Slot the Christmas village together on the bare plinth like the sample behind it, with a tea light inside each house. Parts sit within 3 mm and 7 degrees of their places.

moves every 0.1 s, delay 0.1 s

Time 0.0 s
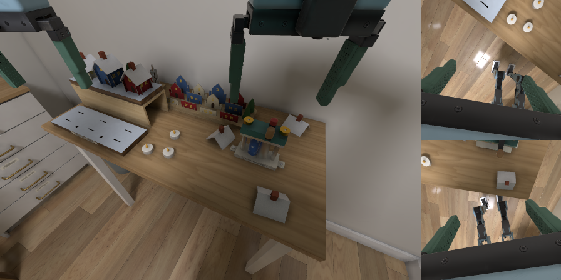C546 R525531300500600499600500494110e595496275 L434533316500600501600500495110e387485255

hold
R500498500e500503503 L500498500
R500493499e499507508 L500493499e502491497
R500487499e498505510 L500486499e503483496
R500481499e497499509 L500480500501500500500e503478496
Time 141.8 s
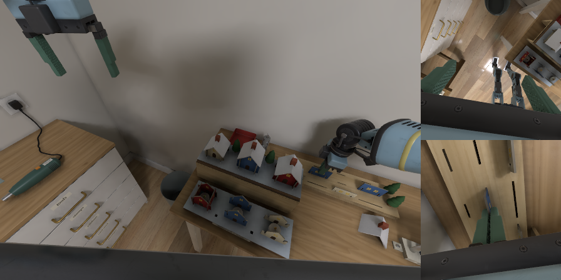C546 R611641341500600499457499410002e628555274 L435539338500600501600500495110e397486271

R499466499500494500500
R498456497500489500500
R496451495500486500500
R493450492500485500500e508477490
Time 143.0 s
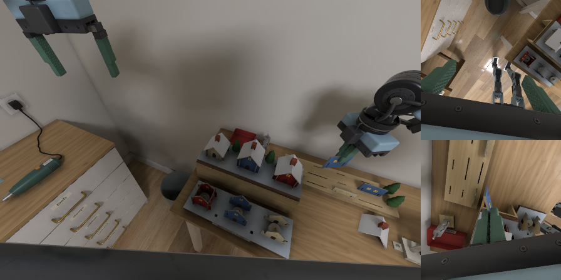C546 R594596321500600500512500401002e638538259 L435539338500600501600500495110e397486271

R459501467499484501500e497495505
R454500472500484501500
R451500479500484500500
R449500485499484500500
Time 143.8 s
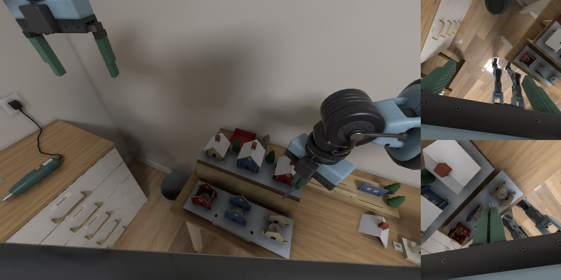C546 R554596302500600499558499418002e625534277 L435539338500600501600500495110e397486271

R447506507500484501500e455500536
R449512507500484500500
R456521507500485500500
R462531506500485501500
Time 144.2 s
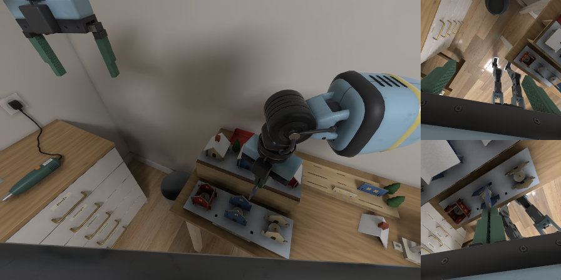C546 R531598305500600499576499435002e606533293 L435539338500600501600500495110e397486271

R473540504501485501500
R484542502501486501500
R492535501500490501500
R497524501500495500500
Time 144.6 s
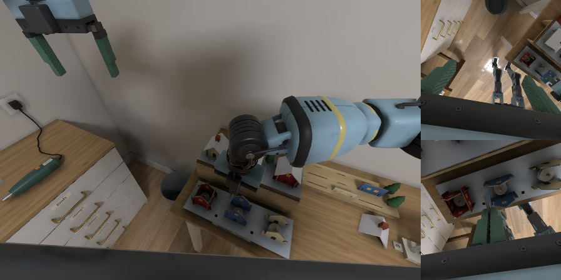C546 R519614306500600499588500453002e593543299 L435539338500600501600500495110e397486271

R500512501501498500500
R500504500
hold
hold
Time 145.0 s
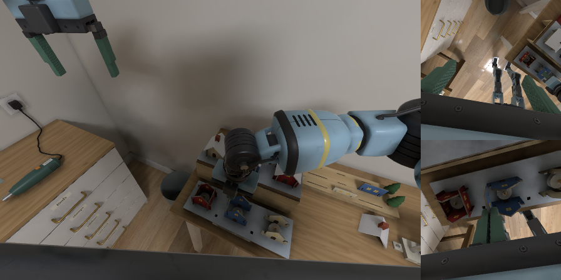C546 R518621307500600500591500458002e592547300 L435539338500600501600500495110e397486271

R501501499
R501503499
R501505499500500499500
R501506500
R501506500e499500501
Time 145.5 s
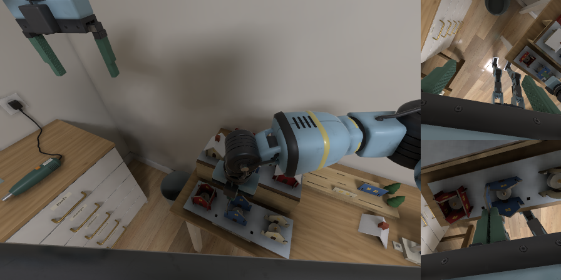C546 R518622306500600500591500458002e592548300 L435539338500600501600500495110e397486271

R501506499e499500500
R501505499
R501505500
R501507500
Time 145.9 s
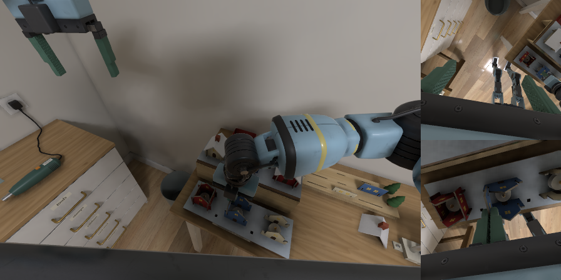C546 R519624306500600500591500458002e592548300 L435539338500600501600500495110e397486271

R500506500
R500505500
R500505500
R500505500
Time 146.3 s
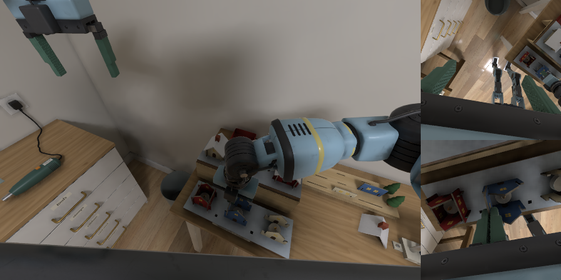C546 R519627306500600500591499458002e591550300 L435539338500600501600500495110e397486271

R500506500
R500506500
R500506500
R500505500
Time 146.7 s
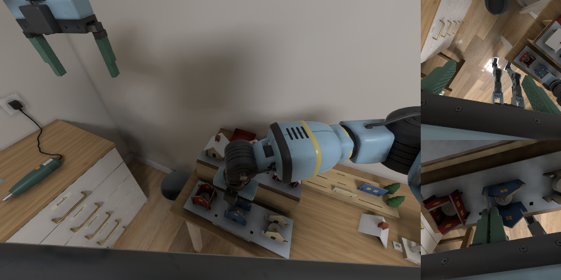C546 R519630306500600500591499458002e591551300 L435539338500600501600500495110e397486271

R500505500
R500506500
R500506500
R500506500
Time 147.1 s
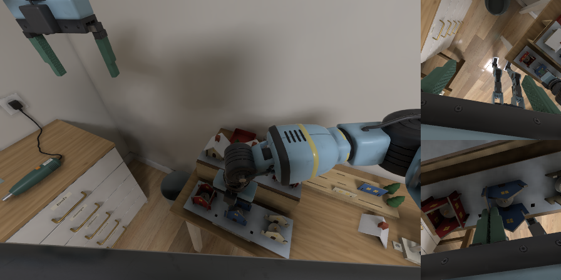C546 R519632306501600500591499458002e591553300 L435539338500600501600500495110e397486271

R500506500
R500506500
R500505500
R500505500
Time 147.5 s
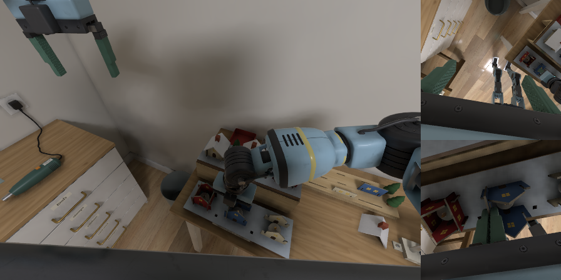C546 R519635306500600500591499458002e590554300 L435539338500600501600500495110e397486271

R501505500
R501506500
R500506500
R500506499
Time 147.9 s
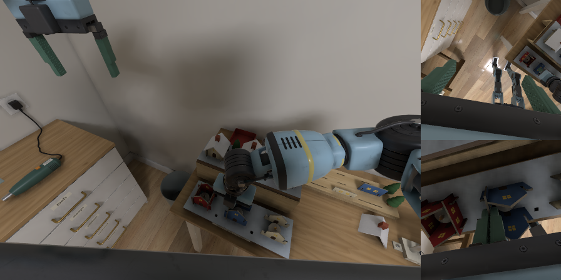C546 R519637306500600500591499458002e590556300 L435539338500600501600500495110e397486271

R500504500
hold
hold
R500502500
R500501500500500500512
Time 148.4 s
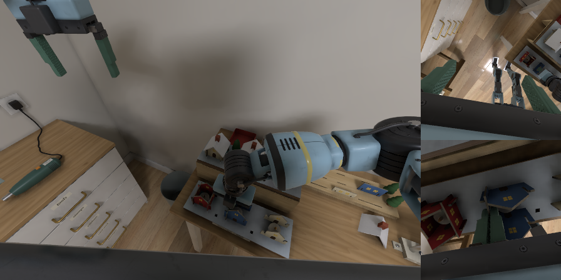C546 R519638306500600500591499458002e590556300 L435539338500600501600500495110e397486271

R500500500
hold
hold
R500498500
R500490500
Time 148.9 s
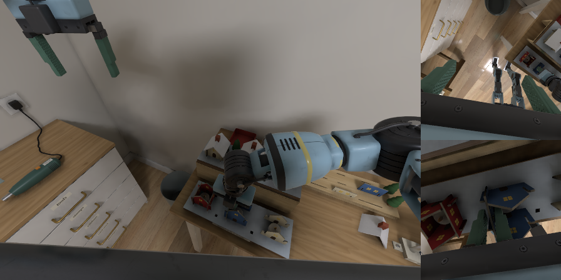C546 R519638306500600500591499458014e590556300 L435539338500600501600500495110e397486271

R501480499500501500500
R505466498500506500500
R512458497500511500510
R526462493500514500500e528475490
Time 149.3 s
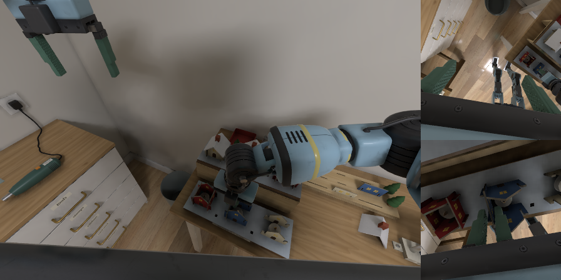C546 R520629306500600500589500454014e593551299 L435539338500600501600500495110e397486271

R539473489499515500500e539479482
R548485487499516500500
R552495486500516500500
R554501485500516499500
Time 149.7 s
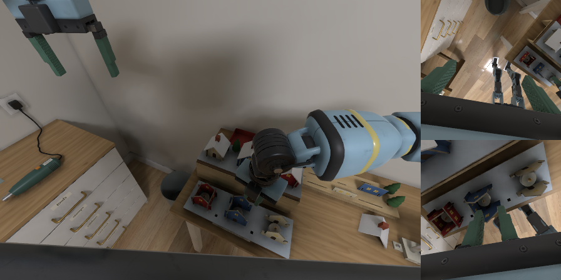C546 R535616302500600500577500436024e609543292 L435539338500600501600500495110e397486271

R554501486500516499500
R553500487500516500500
R554500489500516500500e539498449
R555500492499516499500
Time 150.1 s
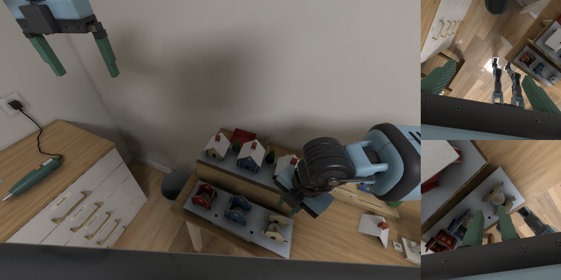C546 R558617295500600500559500419024e629544273 L435539338500600501600500495110e397486271

R555500495499516499500
R555500499500516500500
R555500504500516500500
R555500508500516499500
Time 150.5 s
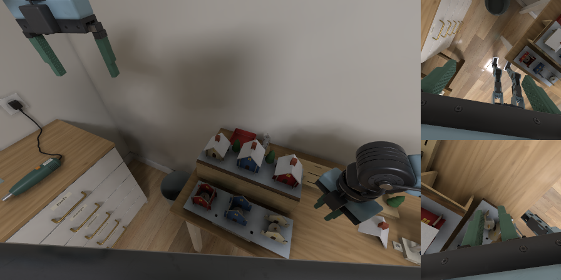C546 R582616293500600499537500407024e643544249 L435539338500600501600500495110e397486271

R554500512500516499500
R553500516500516499500
R551500519500515499500
R550500523500516500500
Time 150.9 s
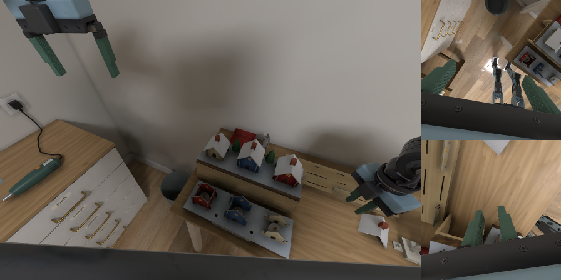C546 R605617298500600499514499401024e646545235 L435539338500600501600500495110e397486271

R549500525500516500500
R548499527501516499500
R547500527501516499500e497496516
R547502527500516500500
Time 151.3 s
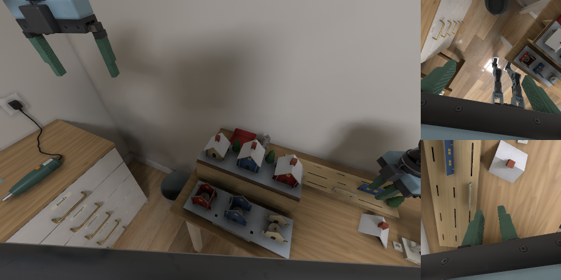C546 R627616308500600499490499401024e646545236 L435539338500600501600500495110e397486271

R546505527500515500500
R539519522500515499500
R531529517501514499500
R518530510501510499500
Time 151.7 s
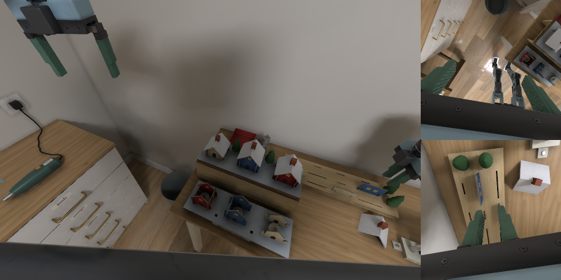C546 R646620319499600499466499406024e644545246 L435539338500600501600500495110e397486271

R507525504500505499500
R501515501500502499500
hold
hold
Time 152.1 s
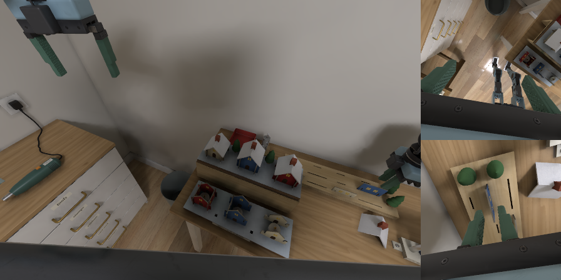C546 R651630322500600499457499410024e642548251 L435539338500600501600500495110e397486271

hold
R500506501500500501500
R499513501
R498518501
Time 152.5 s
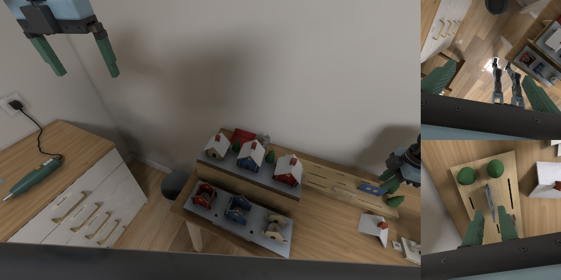C546 R651631322500600500457500410024e642549252 L435539338500600501600500495110e397486271

R498520501e497504509
R499518501
R500514500
R500508500
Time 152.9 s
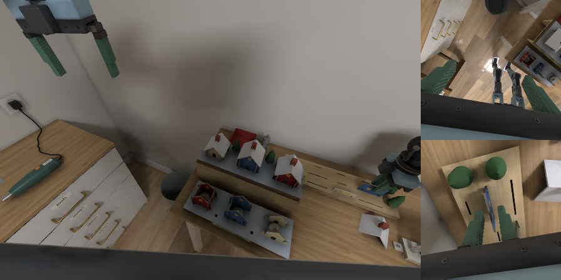C546 R651639322500600499457499410024e640550254 L435539338500600501600500495110e397486271

hold
hold
R500500500500500500476
hold
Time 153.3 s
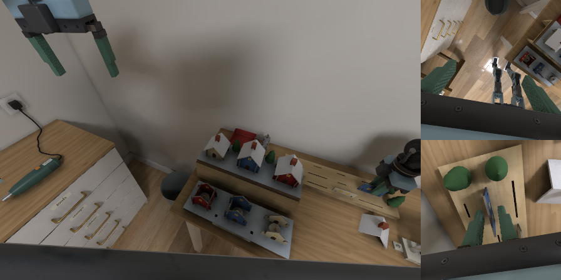C546 R651641322500600500457499410024e640551255 L435539338500600501600500495110e396486271

hold
hold
hold
hold
R500491500
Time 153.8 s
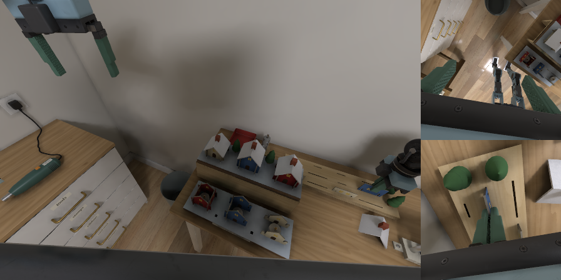C546 R651641322500600500457499410002e640551255 L435539338500600501600500495110e397486271

R500480500500499500500
R498467499500495500500
R495458497500490500500
R489454495500486500500
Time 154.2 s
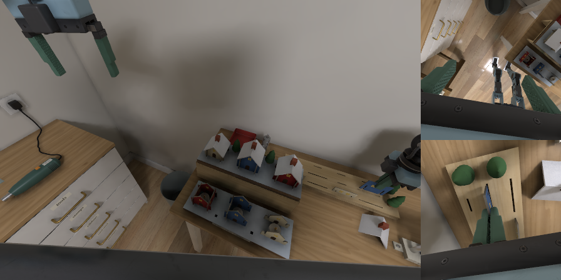C546 R650633322500600500460500408002e641548252 L435539338500600501600500495110e396486271

R483455492499484500500
R474460488499484500500
R467466484500484500500
R460475482500484500500
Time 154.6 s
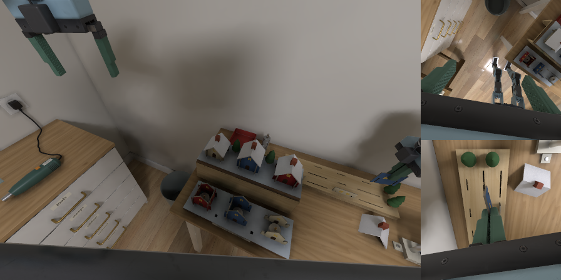C546 R643614318500600500482500402002e644543244 L435539338500600501600500495110e397486271

R456483480499484500500
R454491479499484501500
R453497479500484501500
R452499480500484501500e500497499
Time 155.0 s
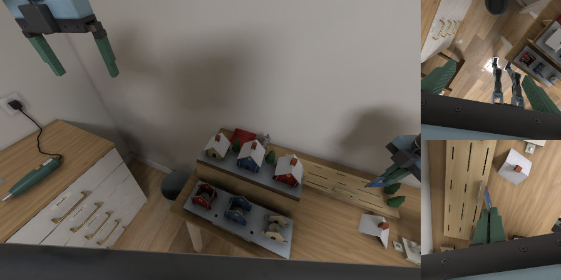C546 R625606310500600500506500400002e646543237 L435539338500600501600500495110e397486271

R452500482499484501500
R450500485499484501500
R449502487499484500500
R449501490500484500500
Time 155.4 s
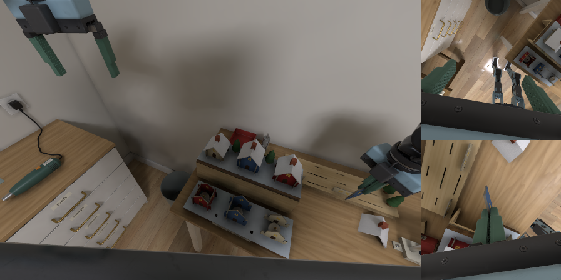C546 R603606302500600500531500405002e645542239 L435539338500600501600500495110e397486271

R448500492500484501500e491494531
R449500494500485501500e487492536
R448500496500484501500e482493541
R448499498500484501500e477493544
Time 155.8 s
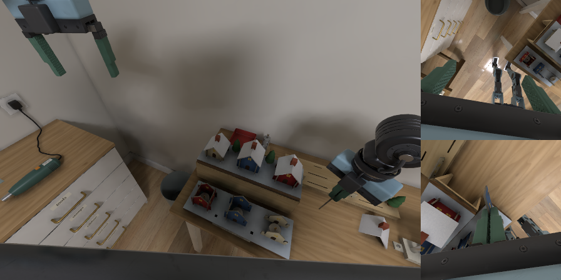C546 R581605298500600500552500415002e641539252 L435539338500600501600500495110e396486271

R448500500500484500500
R448501501500484500500
R448503502500484501500
R448507503500484501500e459500543
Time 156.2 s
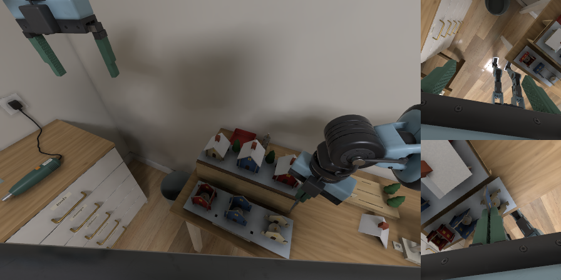C546 R559605298501600500571499430002e629537272 L435539338500600501600500495110e397486271

R451512503500484501500e458503539
R459521502500485500500e463510531
R468529501500486500500e469516523
R480527501500490501500
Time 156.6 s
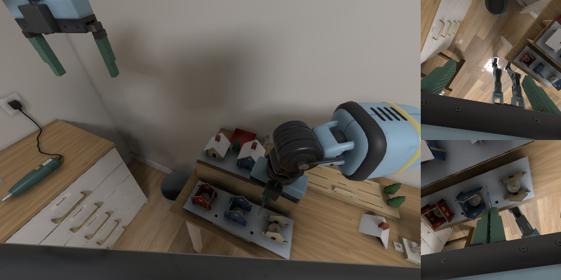C546 R538611299500600499586499449002e612539289 L435539338500600501600500495110e397486271

R492521500500495501500
R499511500
hold
R500500500
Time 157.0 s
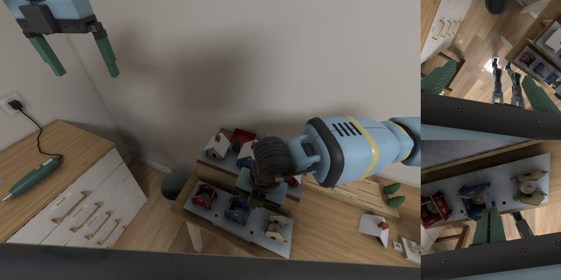C546 R533620300500600499591500458002e606545293 L435539338500600501600500495110e397486271

hold
hold
R499502500
R498504500500500499500
R497505500
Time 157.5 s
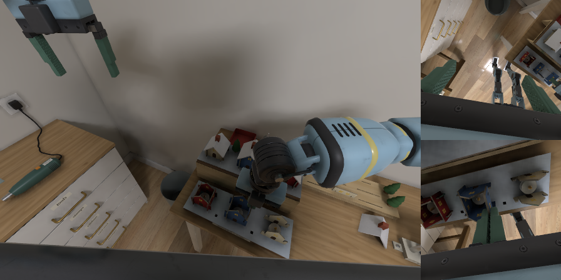C546 R532621300500600499590500457002e606545293 L435539338500600501600500495110e397486271

R498505500
R499506500
R500506500
R500506500
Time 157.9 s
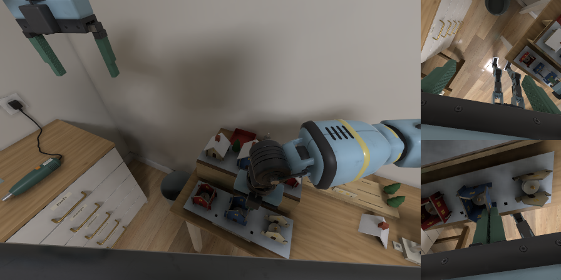C546 R532623300501600499591499458002e604546294 L435539338500600501600500495110e397486271

R499506500
R499505501
R499505501
R499506500
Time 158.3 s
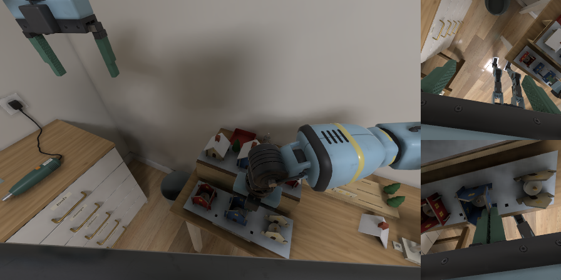C546 R531626300501600499590499457002e604548294 L435539338500600501600500495110e397486271

R500506500
R500505500
R500505500
R500506500
